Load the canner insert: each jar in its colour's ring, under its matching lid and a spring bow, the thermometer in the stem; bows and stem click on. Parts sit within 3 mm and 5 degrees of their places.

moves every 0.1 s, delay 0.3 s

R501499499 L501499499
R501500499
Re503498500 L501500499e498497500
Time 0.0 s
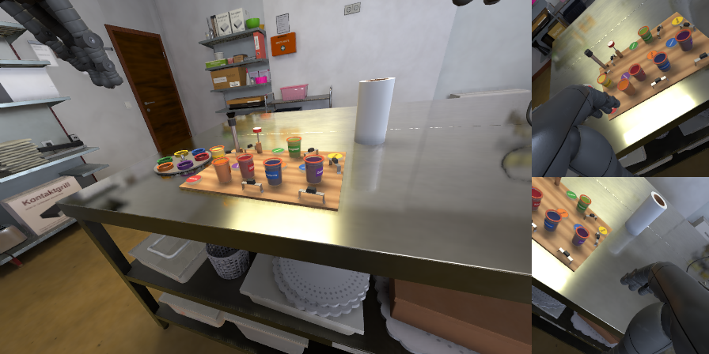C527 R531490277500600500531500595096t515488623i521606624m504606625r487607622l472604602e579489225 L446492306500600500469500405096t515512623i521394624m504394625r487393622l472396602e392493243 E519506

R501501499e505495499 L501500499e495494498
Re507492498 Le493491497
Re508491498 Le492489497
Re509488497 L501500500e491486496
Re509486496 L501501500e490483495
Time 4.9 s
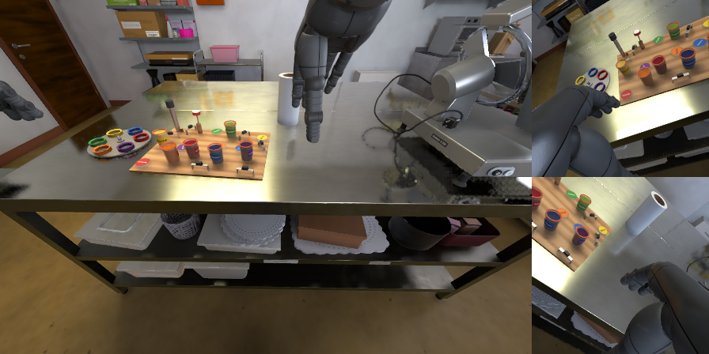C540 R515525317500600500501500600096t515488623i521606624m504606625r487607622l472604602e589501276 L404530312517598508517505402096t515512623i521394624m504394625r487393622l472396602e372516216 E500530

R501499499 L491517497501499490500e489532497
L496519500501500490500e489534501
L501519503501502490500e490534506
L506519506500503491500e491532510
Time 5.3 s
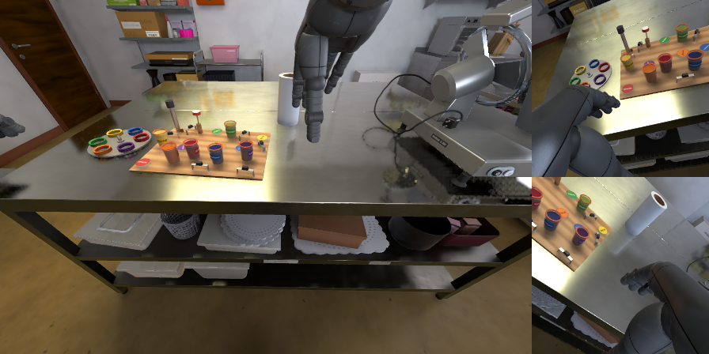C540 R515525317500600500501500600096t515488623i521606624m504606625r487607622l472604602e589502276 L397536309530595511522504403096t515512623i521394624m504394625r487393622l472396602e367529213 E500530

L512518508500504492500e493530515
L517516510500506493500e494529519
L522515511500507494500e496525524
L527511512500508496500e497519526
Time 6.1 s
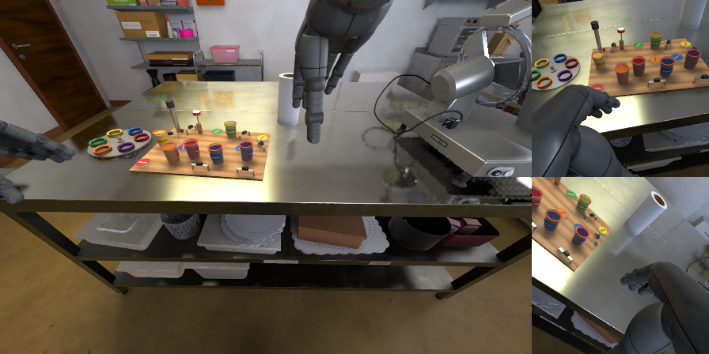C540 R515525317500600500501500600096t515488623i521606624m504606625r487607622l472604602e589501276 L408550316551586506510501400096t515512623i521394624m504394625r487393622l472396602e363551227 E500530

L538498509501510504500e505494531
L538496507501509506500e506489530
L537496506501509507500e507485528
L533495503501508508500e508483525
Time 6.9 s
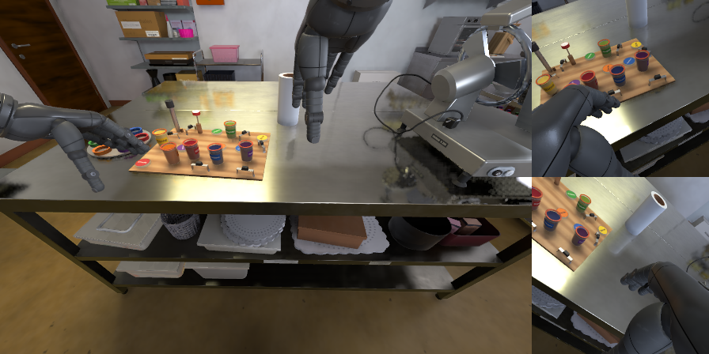C540 R515525316500600500501500600096t515488623i521606624m504606625r487607622l472604602e589501276 L436551322540592493483500401096t515512623i521394624m504394625r487393622l472396602e368545251 E500530

L518495499503503510500e510477510
L514495499503503510500e509478507
L512494498503502510500e510477506
L509495498502501510500e510477504
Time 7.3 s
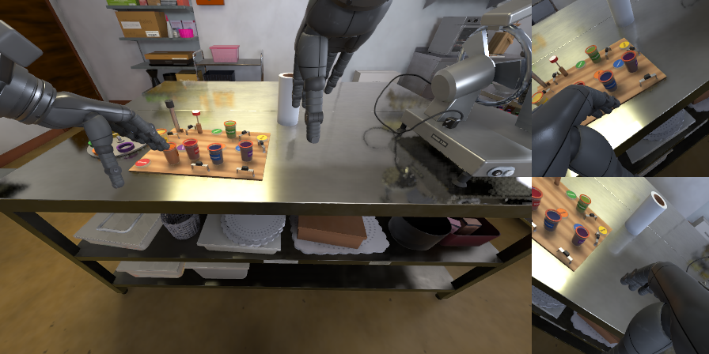C540 R515525316500600500501500600096t515488623i521606624m504606625r487607622l472604602e589501276 L444549323525597494476500403096t515512623i521394624m504394625r487393622l472396602e372535257 E500530

L507496498502500509500e509479502
L505496499502500508500e508482501
L504496499502500506500e506486500
L503496499502500505500e505489500
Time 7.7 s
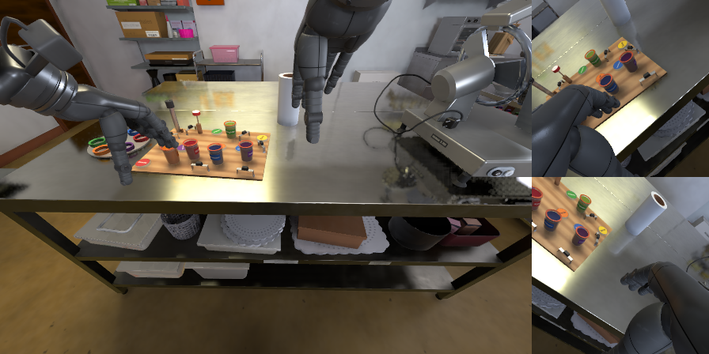C540 R514525316500600500501500600096t515488623i521606624m504606625r487607622l472604602e589501276 L448548323511599497474500404096t515512623i521394624m504394625r487393622l472396602e376526258 E500530

L502496498502500504500e504491499
L502497498501500503500e503493499
L501498499500500502500
hold
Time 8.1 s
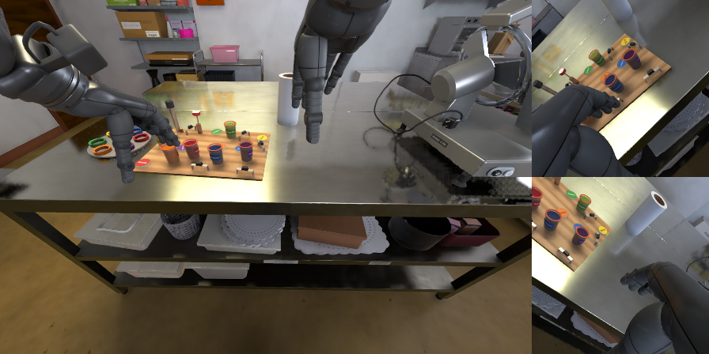C540 R514526317500600500501500600096t515488623i521606624m504606625r487607622l472604602e589501276 L449547323502600499474500404096t515512623i521394624m504394625r487393622l472396602e378521258 E500530

hold
hold
hold
hold
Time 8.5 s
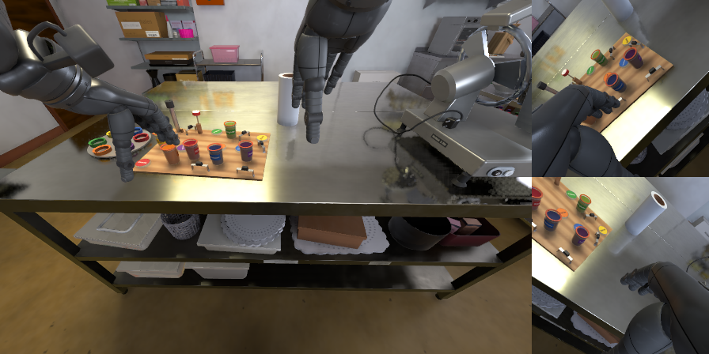C540 R514525317500600500501500600096t515488623i521606624m504606625r487607622l472604602e589501276 L449547323500600500474500404096t515512623i521394624m504394625r487393622l472396602e378520258 E500530

L502498498
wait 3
R510498498
R520497497
R534495495
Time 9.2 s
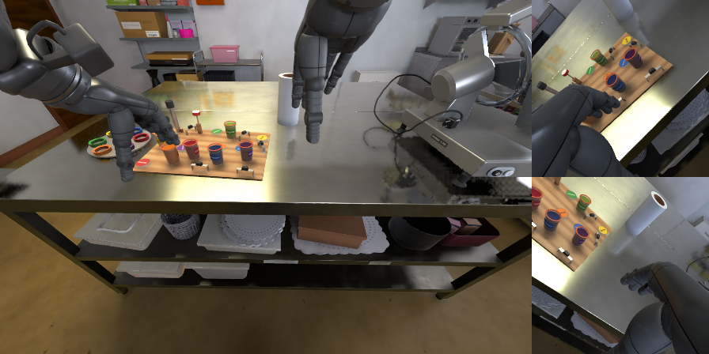C540 R514525317500600500501500600096t515488623i521606624m504606625r487607622l472604602e589501276 L449547323500600500474500404096t515512623i521394624m504394625r487393622l472396602e378520258 E500530

R544493494
R548493494
R546493494
R536495495
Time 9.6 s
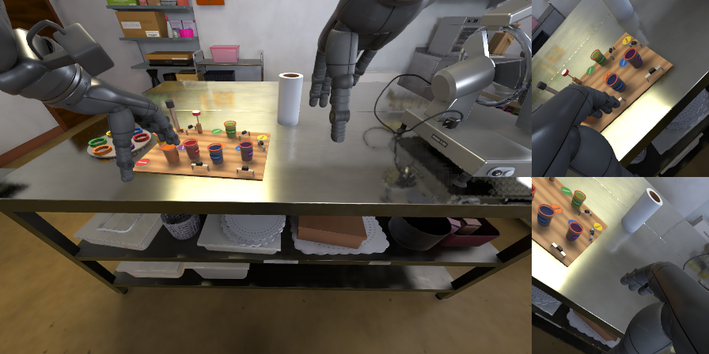C540 R526524315500600500501500600096t515488623i521606624m504606625r487607622l472604602e598504272 L449547323500600500474500404096t515512623i521394624m504394625r487393622l472396602e378520258 E500530

R525496497
R513498498
hold
hold
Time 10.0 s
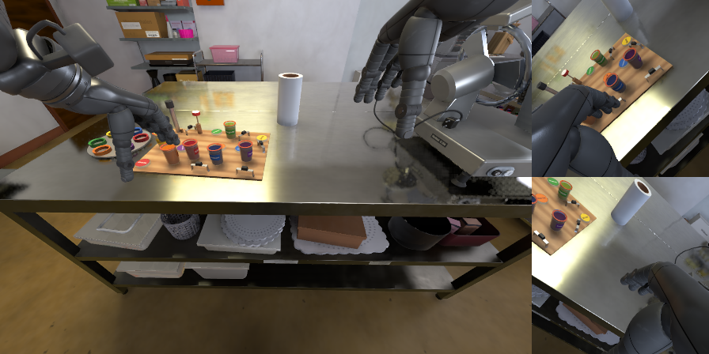C540 R541522314499600500501500600096t515488623i521606624m504606625r487607622l472604602e608510267 L449547323500600500474500404096t515512623i521394624m504394625r487393622l472396602e378520258 E500530

hold
hold
hold
R501498498
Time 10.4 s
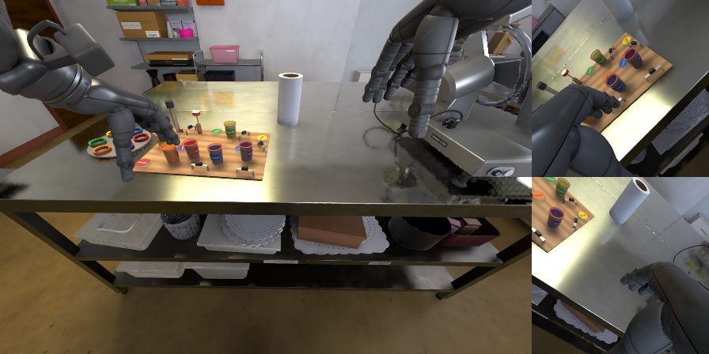C540 R542522314500600500501500600096t515488623i521606624m504606625r487607622l472604602e609510266 L449547323500600500474500404096t515512623i521394624m504394625r487393622l472396602e378520258 E500530

hold
R501498498
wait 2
B502502500
B507507500
R499499500 B515514500
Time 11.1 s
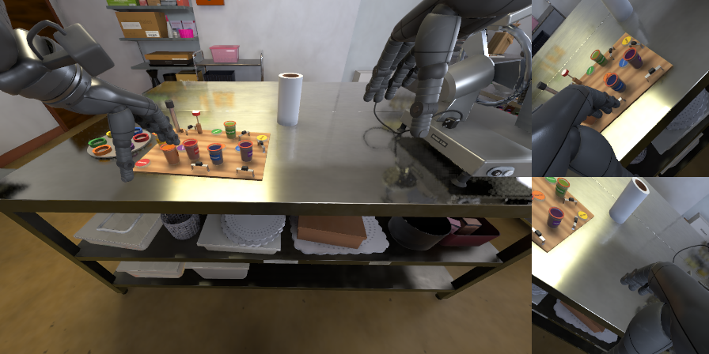C540 R542522313500600500501500600096t515488623i521606624m504606625r487607622l472604602e609510266 L449547323500600500474500404096t515512623i521394624m504394625r487393622l472396602e378520258 E500530

B523521499
B530528499
B535533500
B540538500
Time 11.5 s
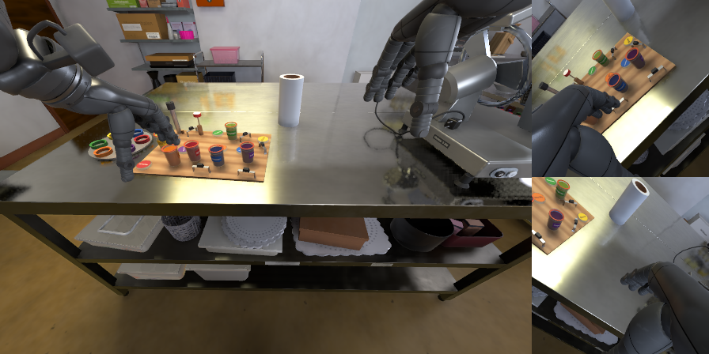C540 R542522313499600501501499600096t515488623i521606624m504606625r487607622l472604602e606510269 L449546323500600500474500404096t515512623i521394624m504394625r487393622l472396602e376520261 E500530

B544542499
B546544499
B548545499
B549545499
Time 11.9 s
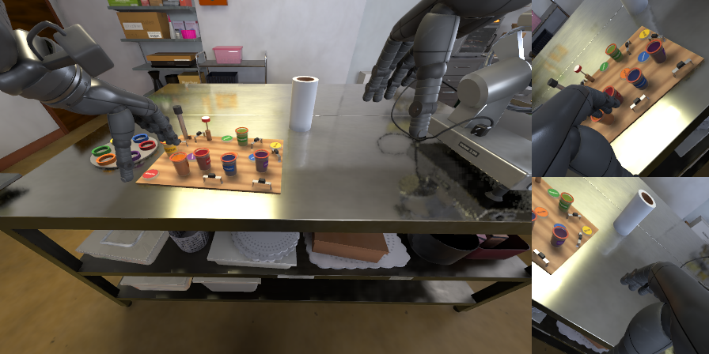C540 R542522313500600500501500600096t515488623i521606624m504606625r487607622l472604602e606510269 L449546323500600500474500404096t515512623i521394624m504394625r487393622l472396602e376520261 E500530

B547544499
B545542499
L501498497 B541539499
B535533500
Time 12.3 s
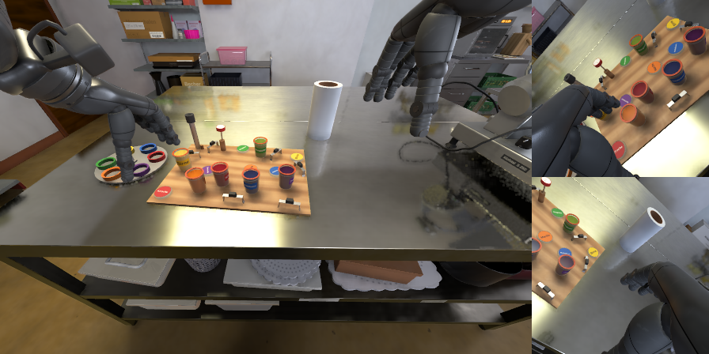C540 R542522313500600500501500600096t515488623i521606624m504606625r487607622l472604602e607510269 L449547323500600500474500404096t515512623i521394624m504394625r487393622l472396602e376520261 E500530

B529528500
B523522499
B516515499
B509508500
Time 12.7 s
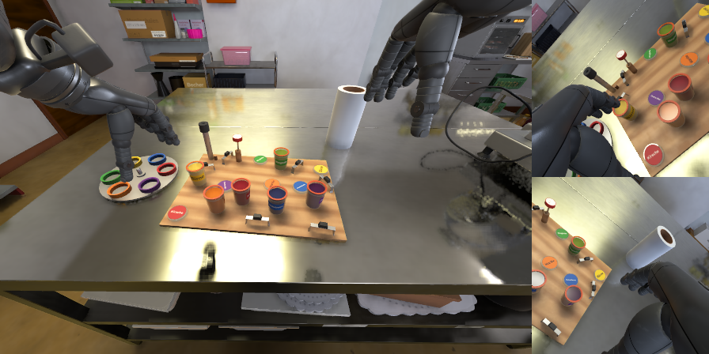C540 R543522313500600500501500600096t515488623i521606624m504606625r487607622l472604602e609510267 L449547322500600499474500404096t515512623i521394624m504394625r487393622l472396602e378520259 E500530

hold
hold
hold
hold
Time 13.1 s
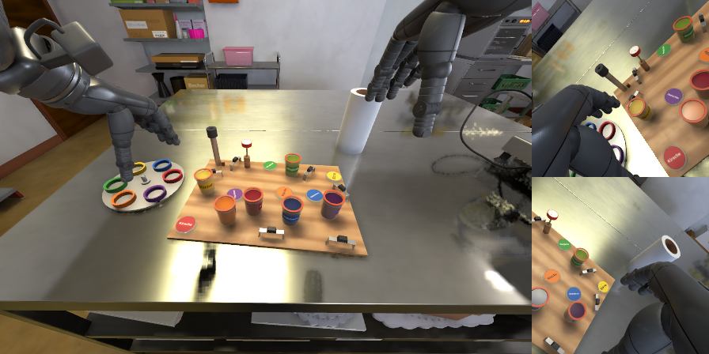C540 R543522313500600500501500600096t515488623i521606624m504606625r487607622l472604602e610510265 L449547322500600500474500404096t515512623i521394624m504394625r487393622l472396602e379520257 E500530

hold
hold
hold
hold
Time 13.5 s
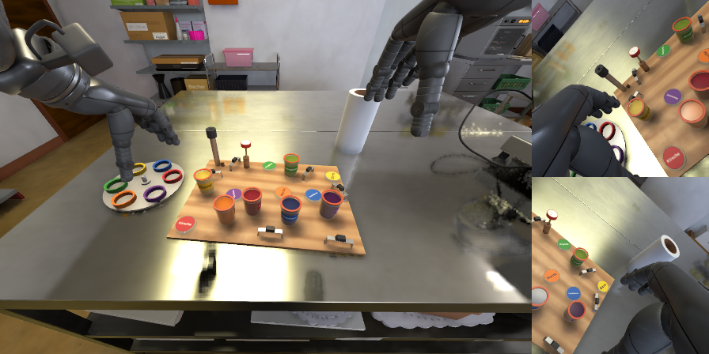C540 R542522313500600500501500600096t515488623i521606624m504606625r487607622l472604602e609510266 L449547323500600500474500404096t515512623i521394624m504394625r487393622l472396602e378520258 E500530

hold
L500499499r500502500
Li501500500m501500500r500520501l501508504
Li502500500r501551487l503537506
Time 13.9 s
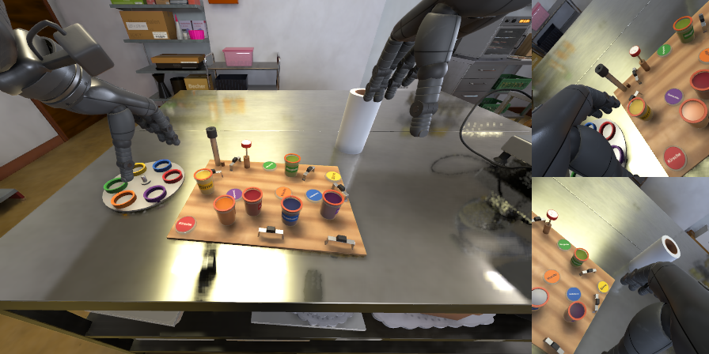C540 R542522313500600500501500600096t515488623i521606624m504606625r487607622l472604602e609510266 L449547322500600500474500404096t515512623i521394624m504394625r487393622l472396602e378520258 E500530

Li502500500m502500500r502562457l507561486
Lr502541448l506552460
Ll504525456
Ll501504474
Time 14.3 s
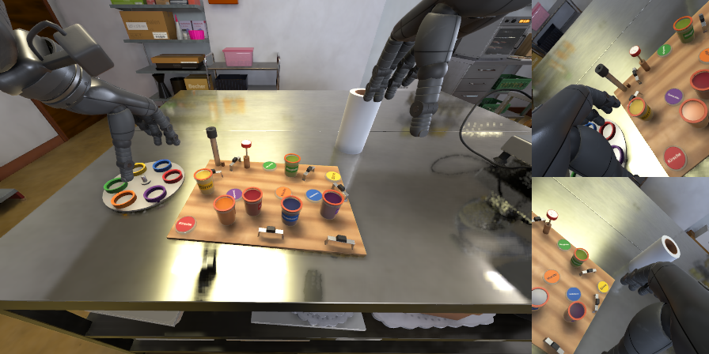C540 R542522313500600500501500600096t515488623i521606624m504606625r487607622l472604602e609510266 L449547323500600500474500404096t515512623i523395624m505394625r488433616l474422609e378520258 E500530

hold
L502500499t500498501i500506501m500503500r500500497l500499495
L510503500500502500500t500492501i500511501m500508500
L520506500500505500500t500489501i501514501m500512500
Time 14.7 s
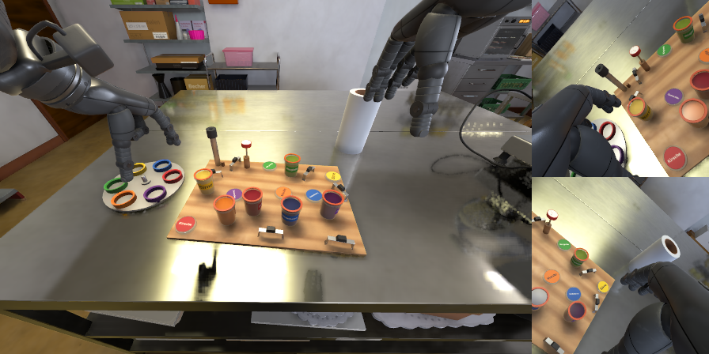C540 R542522313500600500501500600096t515488623i521606624m504606625r487607622l472604602e609510266 L449547323500600500474500404096t515512623i523394624m506394625r490460569l479461564e378520258 E500530

L533510501500509500500t500488501i501512500m500512500
L544514502500512500500t500488500i500510500m500512500
L550517502500513500500t500490500i500504500m500505500e524492527
L552518502500513500500t500495500i500502500m500505500e525492527
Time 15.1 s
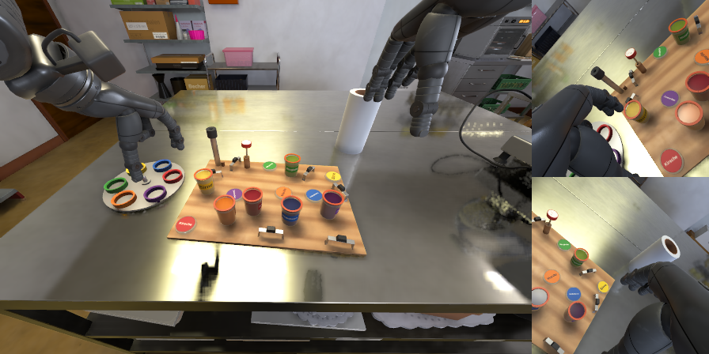C540 R542522313500600500501500600096t515488623i521606624m504606625r487607622l472604602e609510266 L454549323500600500469500405082t515503624i524408626m506404625r490460567l478460560e381519262 E500530

L551518502501513499500t500497500i500502500r500500499e528494527
L552518502501514499500t500487499i499508499m500508499r500499498l501500498e530496528
L550518502500513500500t500499500i500501500m500501500r500499500l501500500
L550517502500513500500i500498500m501500500
